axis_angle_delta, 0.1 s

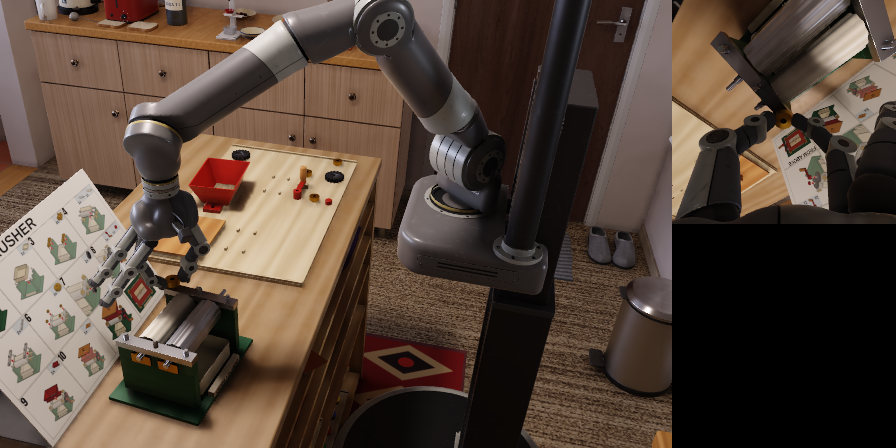R 539 358 146, 0 0 -100, 70 71 0, 19, tips 0 -23 175, 30 122 159, 0 19 178, -30 125 157. Base. Camera 36 1229 877, 19 -82 -53, -97 -25 4

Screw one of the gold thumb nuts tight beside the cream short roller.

position: -0.1 0.0 0.0; rotation: 0.00 0.00 -1.00 26.5; gripper: 0.4; thumb: 0.0 1.8 -0.7; index: 0.0 0.0 0.0; middle: 0.0 -2.8 -1.3; ring: 0.0 0.2 -0.2
base: 0.0 0.0 0.0
